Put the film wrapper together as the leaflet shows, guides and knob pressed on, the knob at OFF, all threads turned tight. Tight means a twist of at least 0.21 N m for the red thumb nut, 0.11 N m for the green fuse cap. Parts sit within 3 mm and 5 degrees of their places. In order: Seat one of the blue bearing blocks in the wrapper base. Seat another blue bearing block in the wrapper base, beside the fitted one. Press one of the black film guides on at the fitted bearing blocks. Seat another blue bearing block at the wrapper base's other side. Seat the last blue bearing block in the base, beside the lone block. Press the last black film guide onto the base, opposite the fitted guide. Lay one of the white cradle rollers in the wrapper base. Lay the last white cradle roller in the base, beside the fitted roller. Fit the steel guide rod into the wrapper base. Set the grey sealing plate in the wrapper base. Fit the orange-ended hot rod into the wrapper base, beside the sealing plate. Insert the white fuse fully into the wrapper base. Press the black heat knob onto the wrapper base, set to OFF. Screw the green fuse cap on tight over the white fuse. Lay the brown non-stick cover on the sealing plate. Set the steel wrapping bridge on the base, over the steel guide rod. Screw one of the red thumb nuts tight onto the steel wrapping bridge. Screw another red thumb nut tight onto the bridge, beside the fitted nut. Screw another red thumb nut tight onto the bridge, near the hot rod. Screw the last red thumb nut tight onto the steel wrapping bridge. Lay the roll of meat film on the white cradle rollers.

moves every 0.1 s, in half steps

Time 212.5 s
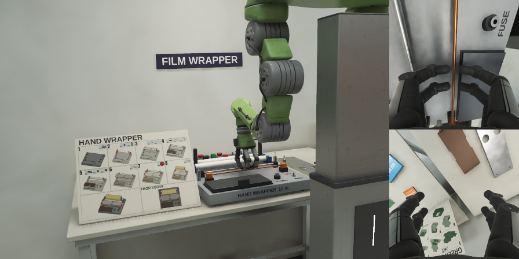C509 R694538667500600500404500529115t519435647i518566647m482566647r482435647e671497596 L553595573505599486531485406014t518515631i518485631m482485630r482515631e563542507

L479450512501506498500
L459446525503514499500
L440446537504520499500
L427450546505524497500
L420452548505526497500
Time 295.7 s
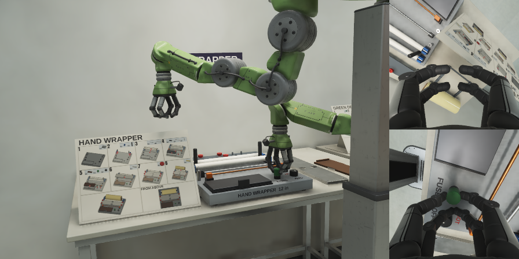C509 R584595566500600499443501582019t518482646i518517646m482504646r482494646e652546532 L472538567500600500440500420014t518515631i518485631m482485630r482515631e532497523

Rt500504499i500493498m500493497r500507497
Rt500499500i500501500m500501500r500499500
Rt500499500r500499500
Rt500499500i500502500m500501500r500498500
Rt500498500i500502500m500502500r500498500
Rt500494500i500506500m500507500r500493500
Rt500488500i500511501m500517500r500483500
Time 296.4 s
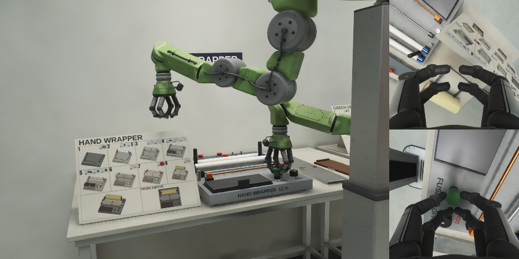C509 R584596566500600499443501582027t518478646i518520646m482508647r482490647e652546532 L472539567500600500440500420014t518515631i518485631m482485630r482515631e532497523

Rt500491500i500509501m500519500r500483500
Rt500496500i500504500
Rt500502500
Rt500504500
R503498499502498501500i500499500
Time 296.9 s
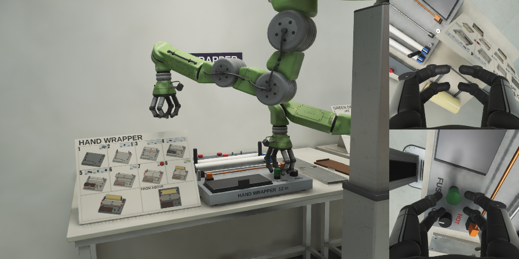C509 R584596566500600499443501582041t518470646i518528646m482526647r482474647e652546532 L472539567500600500440500420014t518515631i518485631m482485630r482515631e532497523

R502498501500478500500
R499496504500454500500
R494496506500426500500
R489496507500404500500
R487496506500394500500
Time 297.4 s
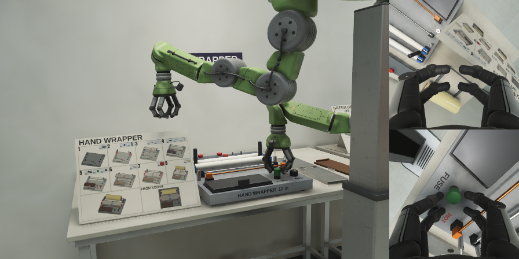C509 R583595568500600499410501543038t518473646i518527646m482527647r482473647e650544533 L472539567500600500440500420014t518515631i518485631m482485630r482515631e532497523

R486496504500392500500
R485498499500390500500
R487498496500392500500
R488498492500392500500
R489498488500392500500
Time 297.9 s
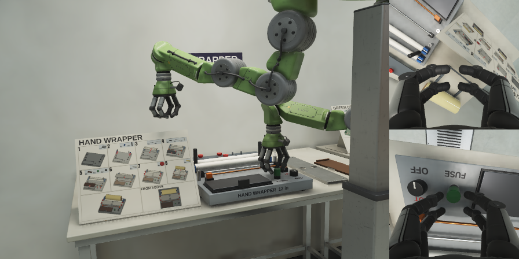C509 R578595568501600500415501448038t518473646i518527646m482527647r482473647e647541534 L472539567500600500440500420014t518515631i518485631m482485630r482515631e532497523

R492500487500392500500e494484498
R494498485500390500500
R498498482500390500500
R500500481500392500500
R504500482500392500500
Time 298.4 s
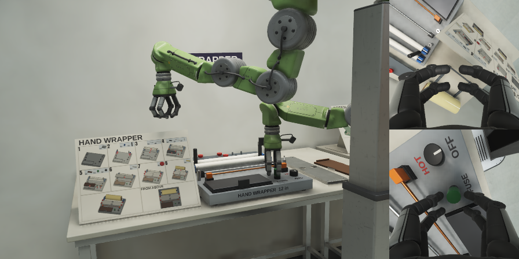C509 R577595564501600500498500400038t518473646i518527646m482527647r482473647e647538532 L472539567500600500440500420014t518515631i518485631m482485630r482515631e532496523

R506498483500392500500
R510498484500392500500
R511498485500392500500
R515500488500392500500
R516500491498392499500
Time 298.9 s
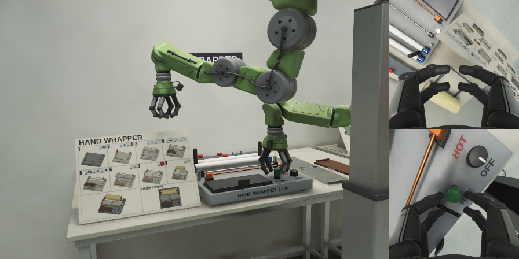C509 R578595560500600501583501444038t518473646i518527646m482527647r482473647e650536530 L472539567500600500440500420014t518515631i518485631m482485630r482515631e532496523

R519500494498392499500
R520498496500390500500
R519498500500390500500
R518498504500392500500
R516500508500392500500
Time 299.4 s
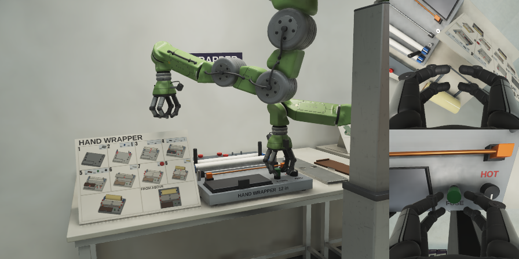C509 R583595560500600500592500540038t518473646i518527646m482527647r482473647e654533529 L472539567500600500440500420014t518515631i518485631m482485630r482515631e532496523

R516500508500392500500
R513498511500392500500
R511498512500394500500
R507500511500412500500
R506500508500436500500
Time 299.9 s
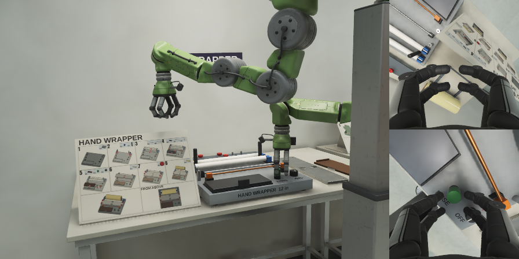C509 R585595563499600500522501598038t518473646i518527646m482527647r482473647e655530529 L472539567500600500440500420014t518515631i518485631m482485630r482515631e532496523

R503498505500466500500
hold
Re500484500
hold
hold
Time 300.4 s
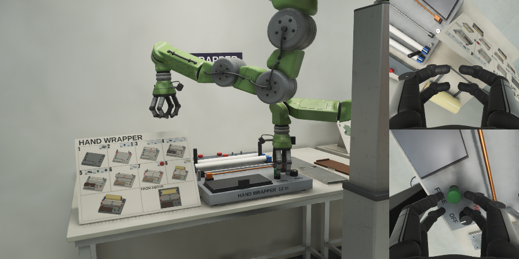C509 R585595563500600499507501600038t518473646i518527646m482527647r482473647e655529530 L472539567500600500440500420014t518515631i518485631m482485630r482515631e532496523

Rt500502500i500498500m500496500r500503500
Rt500508500i500492500m500491500r500509500
Rt500511500i500488500m500487500r500512500
Rt500511500i500488500m500489500r500511500
Rt500505500i500495500m500494499r500506499
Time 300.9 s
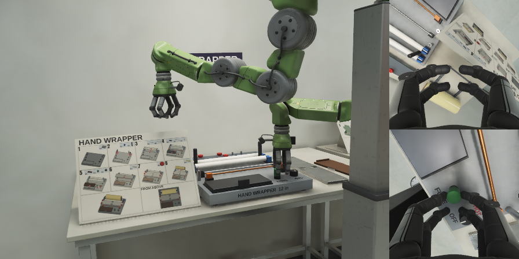C509 R585595563499600499507501600021t518481647i518519647m482515647r482485647e655529530 L472539567500600500440500420014t518515631i518485631m482485630r482515631e532496523

Rt500503499i500495498m500495498r500504498
Rt500510495i500485493m500487494r500512494
Rt500517492i500475488m500479489r500520490
R503500499500504500500t500519492i500473488m500479489r500521490
R502498494500522500500
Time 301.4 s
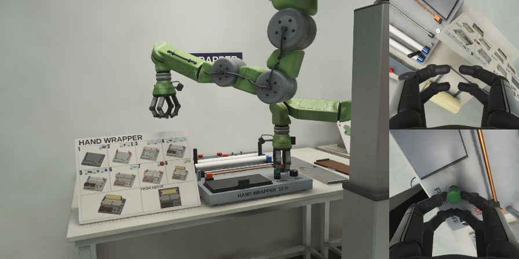C509 R585595563500600499508501600019t518482646i518518646m482505642r482494642e655529530 L472539567500600500440500420014t518515631i518485631m482485630r482515631e532496523

R501500492502546501500m500485493
R500500487502574501500
R496500486500596500500
R492500485499606502500e494508500
R492500487499608502500e494506500
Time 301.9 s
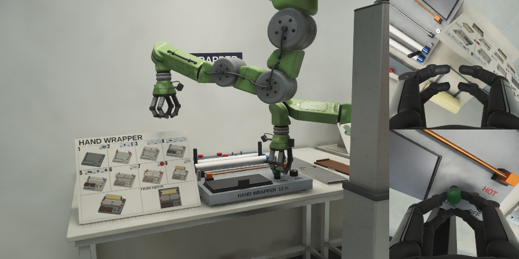C509 R584595560499600500577500564019t518483646i518518646m482505643r482494642e655531529 L472539567500600500440500420014t518515631i518485631m482485630r482515631e532496523

R489500490500610500500
R485500493500610500500
R487500496500608500500
R485500499500608500500
R487500502500610500500
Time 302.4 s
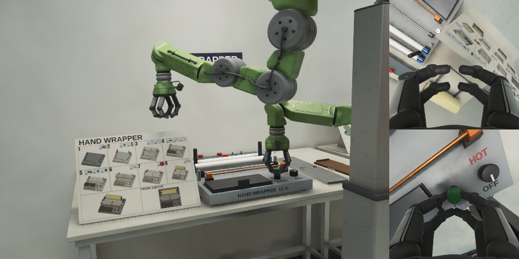C509 R580595560501600501595500469019t518483646i518518646m482505643r482494642e651534530 L472538567500600500440500420014t518515631i518485631m482485630r482515631e532496523

R488500504501610503500
R489500509501608503500
R490500511500608500500
R494500513500608500500
R497500514499610502500
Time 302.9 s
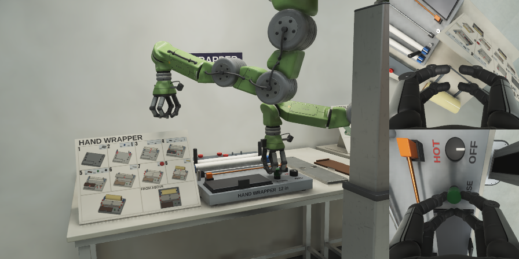C509 R577595562501600501535500406019t518483646i518518646m482505643r482494642e647537532 L472538567500600500440500420014t518515631i518485631m482485630r482515631e532497523

R499500515499610502500
R503500516500608500500
R506500515502608501500
R508500513502610501500
R513500513500608500500
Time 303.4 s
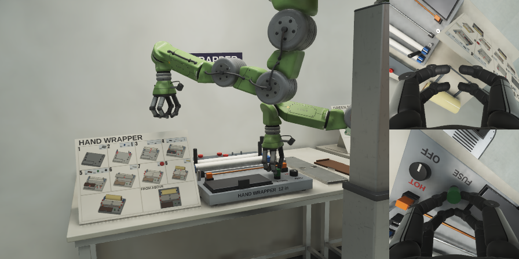C509 R578595567501600500432501426019t518483646i518518646m482505643r482494642e646540533 L472538567500600500440500420014t518515631i518485631m482485630r482515631e532496523

R513500511500608500500
R516500508502610501500
R518500504502610501500
R518500502502608501500e514508496
R520500498500608500500e515506494
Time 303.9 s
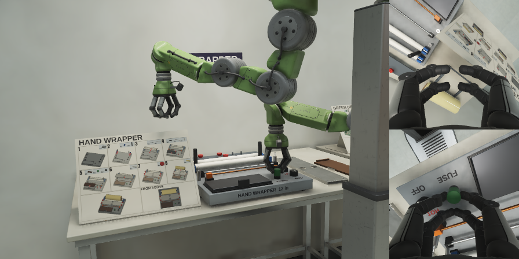C509 R582595568501600499401501517019t518483646i518517646m482505643r482494642e649543533 L472538567500600500440500420014t518515631i518485631m482485630r482515631e532496523

R519500494500610500500e515506494
R517500493500606500500
R513500492502586501500
R509500492502562501500
R506500496500534500500
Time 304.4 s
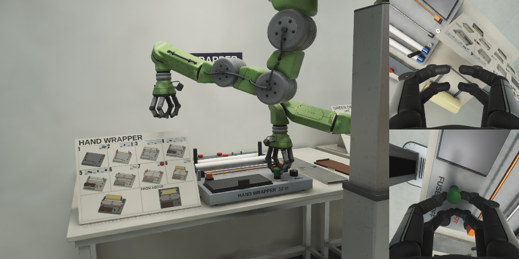C509 R585595566500600499441500581019t518483646i518517646m482505643r482494642e652545531 L472538567500600500440500420014t518515631i518485631m482485630r482515631e532496523

R504500499500512500500
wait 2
R503500499500500500500t500514494i500480492m500489494r500511495
Rt500505498i500493498m500496498r500504498
Rt500499500i500501500m500501500r500499500
Rt500499500i500501500m500501500r500499500
Rt500498500i500502500m500502500r500498500
Rt500498500i500502500m500502500r500498500
Rt500495500i500505500m500508501r500492501
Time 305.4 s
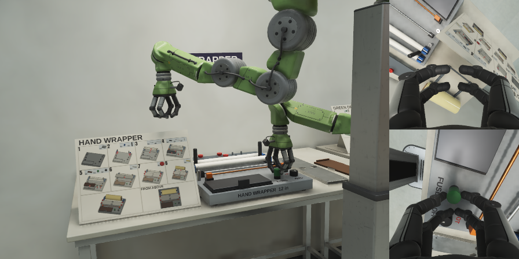C509 R585595566500600499443501582025t518479647i518521647m482508643r482491643e652545531 L472539567500600500440500420014t518515631i518485631m482485630r482515631e532497523

Rt500492500i500508500m500516502r500485502
Rt500495500i500506500m500516503r500485503
Rm500512502r500488502
Rm500507502
Rm500504501r500496501
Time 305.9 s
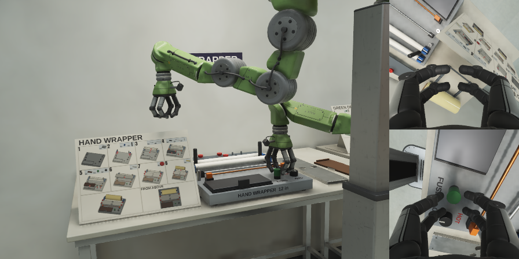C509 R585595566500600499443501582038t518473647i518527647m482525646r482475646e652545531 L472539567500600500440500420014t518515631i518485631m482485630r482515631e532497523

R502498501500496500500
R501498503500478500500
R499498504500454500500
R494500506500426500500
R489498507500404500500
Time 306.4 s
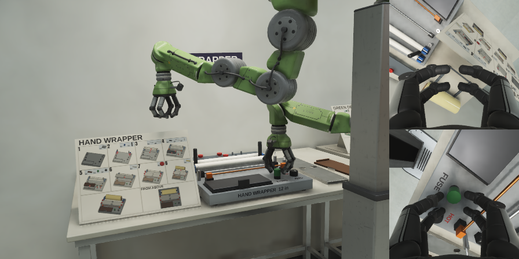C509 R583595567500600499415501552038t518473647i518527647m482527647r482473647e651544532 L472539567500600500440500420014t518515631i518485631m482485630r482515631e532497523

R485498506500394500500
R487498502500392500500
R486498497500392500500
R487498496500392500500
R485498493499390502500
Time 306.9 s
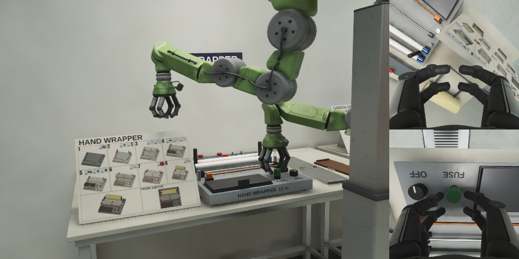C509 R579595568501600500406501466038t518473647i518527647m482527647r482473647e648541534 L472539567500600500440500420014t518515631i518485631m482485630r482515631e532497523

R489498490500390500500
R492498487500392500500
R495498484500392500500
R498500482500392500500
R499500483500392500500
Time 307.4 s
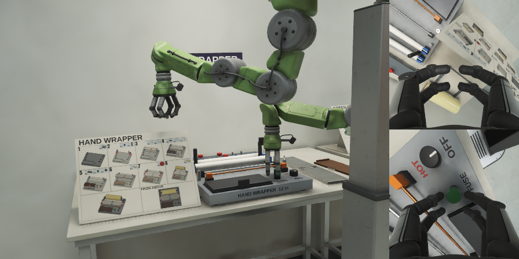C509 R577595564501600500488500401038t518473647i518527647m482527647r482473647e647539533 L472539567500600500440500420014t518515631i518485631m482485630r482515631e532497523

R504500482500392500500
R506498483500390500500
R510498484500390500500
R511498485500392500500
R515500488500392500500
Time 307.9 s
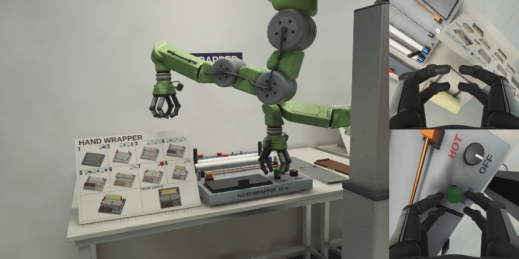C509 R578595561500600501570500429038t518473647i518527647m482527647r482473647e649537531 L472539567500600500440500420014t518515631i518485631m482485630r482515631e532497523

R516500491500392500500
R519500494500392500500
R520498496500392500500
R519498500500392500500
R518500504500392500500
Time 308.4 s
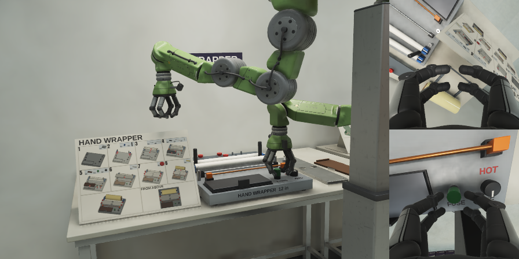C509 R582595560499600501595501530038t518473647i518527647m482527647r482473647e654534529 L472539567500600500440500420014t518515631i518485631m482485630r482515631e532497523

R517500506501390498500
R516498508501390498500
R513498511500392500500
R510498514500396500500
R507500511500414500500
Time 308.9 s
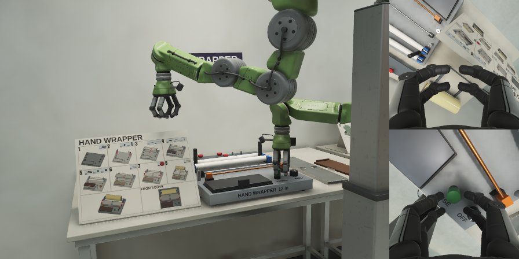C509 R585595563499600500529500596038t518473647i518527647m482527647r482473647e656531529 L472539567500600500440500420014t518515631i518485631m482485630r482515631e532497523

R506500508500436500500
R503498503500466500500
hold
hold
R503498499500500500500
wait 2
Rt501503500i500497500m500497500r500503500
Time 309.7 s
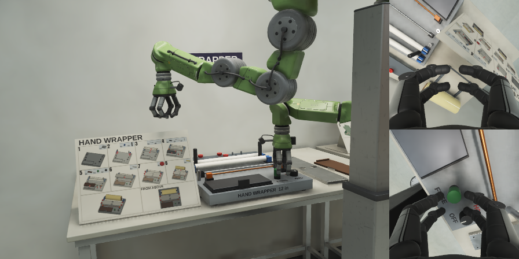C509 R586595563500600500507500600038t518473647i518527647m482527647r482473647e655530529 L472539567500600500440500420014t518515631i518485631m482485630r482515631e532497523

Rt501509500i500491500m500491500r500508500
Rt500512500i500488500m500488500r500512500
Rt500508500i500491500m500491500r500509500
Rt500505498i500493497m500492497r500507497
Rt500510495i500484493m500486494r500514494
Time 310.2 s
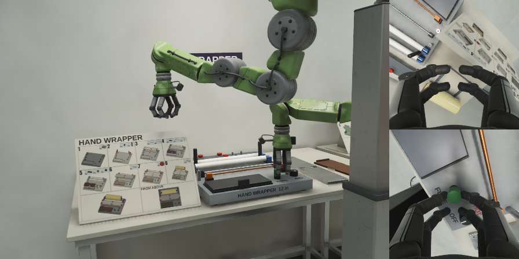C509 R586595563500600500507500600022t519482647i518519647m482514646r482485645e655530529 L472539567500600500440500420014t518515631i518485631m482485630r482515631e532497523

Rt500517492i500475488m500479489r500521489
Rt500517492i500475488
R503498499500504500500t500519492i500473488m500486493r500514493
R501498496500522500500m500487494r500513494
R500498494501546503500
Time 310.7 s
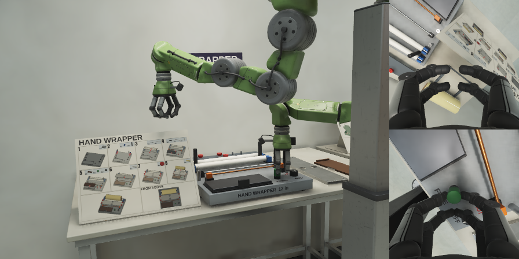C509 R585595563500600499518501598019t518483646i518518646m482505642r482494641e655530530 L472539567500600500440500420014t518515631i518485631m482485630r482515631e532497523

R497500489501574503500
R496498486500596500500e496496499 Le497502501
R492498487500606500500e494498500
R489500488500608500500e491504501
R489498490502610501500
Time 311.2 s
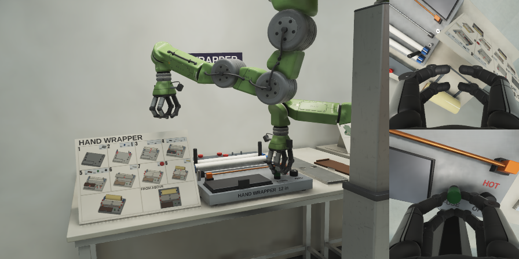C509 R583595560500600500588500547019t518483646i518518646m482505642r482494642e655532529 L472539567500600500440500420014t518515631i518485631m482485630r482515631e532497523

R485498493502610501500
R486500497499610502500
R485498499499608502500
R486498504500608500500
R487500506500610500500
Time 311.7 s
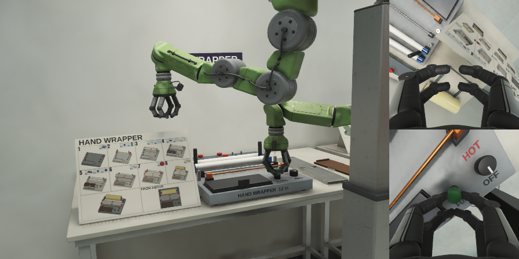C509 R579595560500600501592500460019t518483646i518518646m482505642r482494642e651535530 L472539567500600500440500420014t518515631i518485631m482485630r482515631e532497523

R490500509502610501500
R492500512502608501500
R494500513500608500500
R497498514499608502500
R501498515501608503500
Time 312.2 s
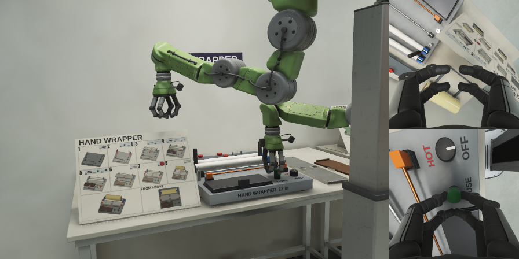C509 R577595564501600500506500400019t518483646i518518646m482505642r482494642e647538532 L472539567500600500440500420014t518515631i518485631m482485630r482515631e532497523

R503500516500608500500
R508500515500610500500
R510498514502610501500
R513500511502608501500e503504503
R514500509500608500500
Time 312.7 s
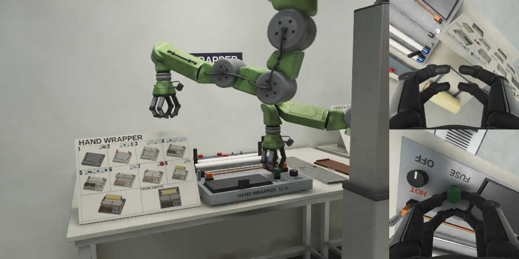C509 R578595567501600500425501434019t518483646i518518646m482505642r482494642e647540533 L472539567500600500440500420014t518515631i518485631m482485630r482515631e532497523

R517500506499608502500
R518500504500608500500
R517500499500608500500
R518500498500610500500
R517500493502610501500
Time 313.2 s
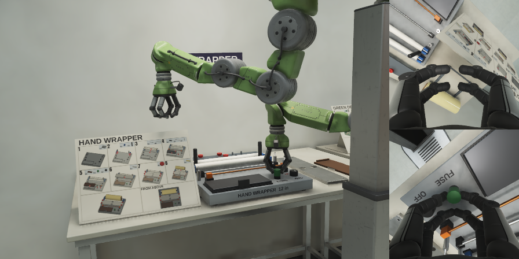C509 R582595568500600499404500527019t518483646i518518646m482505642r482494642e650543533 L472539567500600500440500420014t518515631i518485631m482485630r482515631e532497523

R516500491502606501500
R511500491500586500500
R509500492500562500500
R506500496500534500500
hold
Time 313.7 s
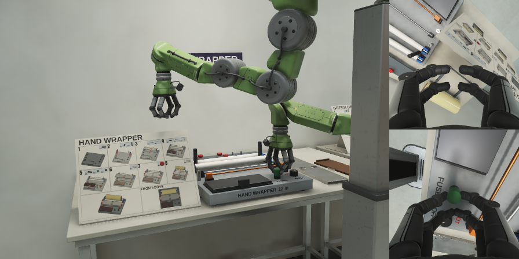C509 R585595566500600499443500582019t518483646i518518646m482505642r482494642e652546531 L472539567500600500440500420014t518515631i518485631m482485630r482515631e532497523

R502500501500502500500
hold
Rt500514494i499480492m500490495r500510495
Rt500505499i500493498m500497499r500503499
Rt500499500i500501500m500501500r500499500
Rt500499500m500501500r500499500
R503500499t500499500i500502500m500502500r500498500
Rt500499500i500502500m500502500r500498500
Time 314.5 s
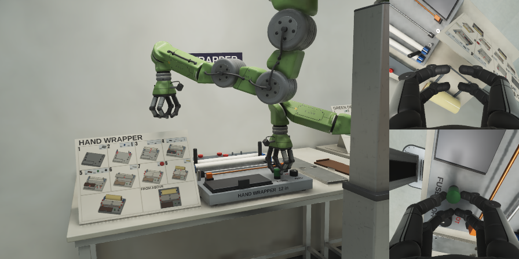C509 R585595566500600499443501582023t518480647i518519646m482507642r482492642e652546532 L472539567500600500440500420014t518515631i518485631m482485630r482515631e532497523

Rt500495499i500506500m500508501r500492501
Rt500491499i500508500m500515503r500486503
Ri500506500m500515503r500485503
Rt500497500m500512503r500488503
R503498499500496500500m500507502r500493502
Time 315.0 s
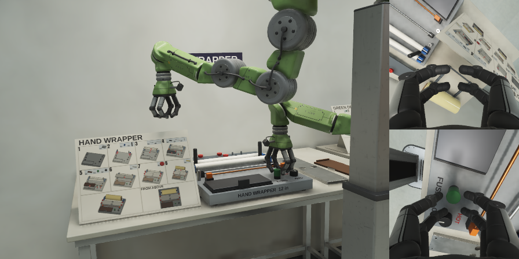C509 R585595566500600499443500582039t518471646i518527646m482522645r482477645e652546531 L472539567500600500440500420014t518515631i518485631m482485630r482515631e532497523

R500498500500478500500m500504501r500496501
R497500503500456500500
R494498506500426500500
R489498507500404500500m500501500
R487498506500396500500
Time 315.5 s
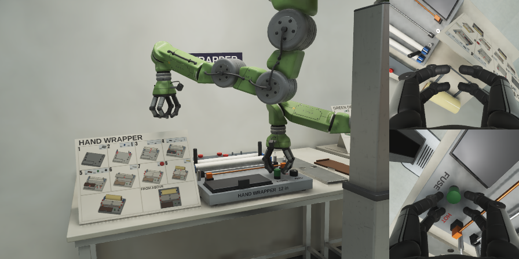C509 R583595567500600499415501552038t518473646i518527646m482526646r482474646e650544533 L472539567500600500440500420014t518515631i518485631m482485630r482515631e532497523

R486498504500394500500
R488498498500392500500
R487498496500392500500
R488498492500392500500
R489498490500392500500
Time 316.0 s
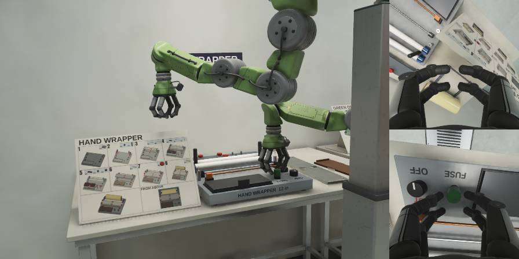C509 R579595568501600500409501458038t518473646i518527646m482527647r482474646e647541534 L472539567500600500440500420014t518515631i518485631m482485630r482515631e532497523

R490498486500392500500
R492500485500392500500
R497500484500394500500
R499498483500394500500
R504498482500392500500
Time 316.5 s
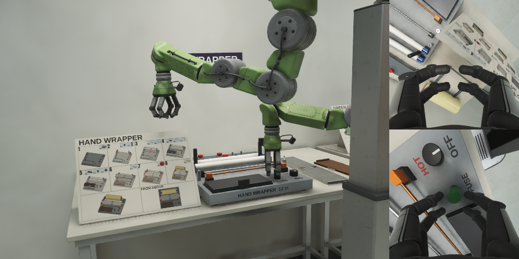C509 R576595564501600501495501400038t518473646i518527646m482527647r482474646e647539533 L472539567500600500440500420014t518515631i518485631m482485630r482515631e532497523

R506500483500392500500
R508500484500394500500
R511498485498394499500
R515498488498392499500
R516498491500392500500
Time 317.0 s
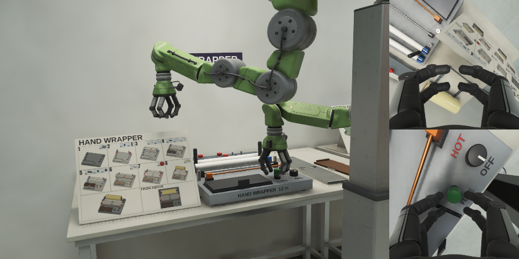C509 R578595560500600500575500434038t518473646i518527646m482527647r482474646e650537531 L472539567500600500440500420014t518515631i518485631m482485630r482515631e532497523

R517500493500392500500
R518500496500392500500
R520500498500394500500
R518498502500398500500
R516498503500414500500
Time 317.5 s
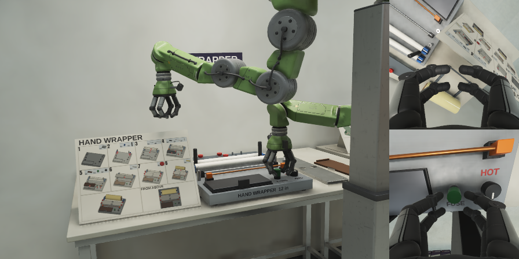C509 R583595559500600500594500534038t518473646i518527646m482527647r482474646e654535529 L472539567500600500440500420014t518515631i518485631m482485630r482515631e532497523

R511498504500438500500
R506500500500466500500
hold
hold
hold
Rt500504500i500495500m500495500r500505500
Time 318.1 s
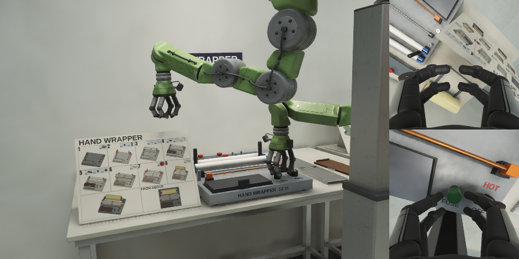C509 R584595560500600500580500560038t518473646i518527646m482527647r482474646e655534529 L472539567500600500440500420014t518515631i518485631m482485630r482515631e532497523

Rt500510500i500489500m500489500r500510500
Rt500511500i500488500m500488500r500511500
Rt500511500i500490500m500490500r500510500
Rt500502499i500493498m500494498r500505498
Rt500510495i500481491m500485492r500515493
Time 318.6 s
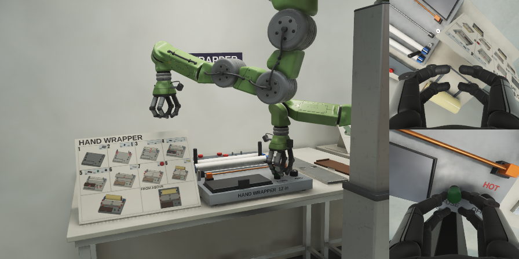C509 R584595560499600500580500560022t518482647i518520648m482515647r482485646e655534529 L472539567500600500440500420014t518515631i518485631m482485630r482515631e532497523

Rt500518490i500469483m500475485r500524486
Rt500520490i500469483m500477486r500524486
R501498498500510500500t500523490i500467483m500481490r500520490
R497498497500532500500t500522490
R491498495502558501500
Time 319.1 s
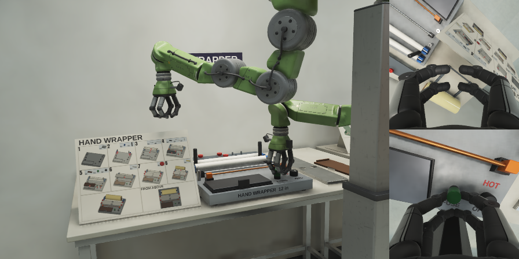C509 R583596560500600500586500551019t518483645i518518646m482505641r482495642e654534529 L472539567500600500440500420014t518515631i518485631m482485630r482515631e532497523

R489498494502582501500m500481490
R487498496499598502500
R485498499499602502500
R485498501500604500500
R486498504502604501500
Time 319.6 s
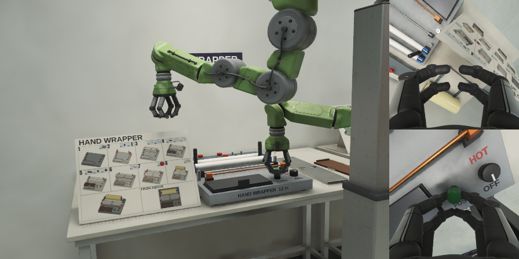C509 R580596559500600500595500469019t518483645i518518646m482505642r482495642e651537530 L472539567500600500440500420014t518515631i518485631m482485630r482515631e532497523

R487498506502604501500
R489498509502604501500
R492498512499602502500
R494498513499602502500
R497498514502604501500
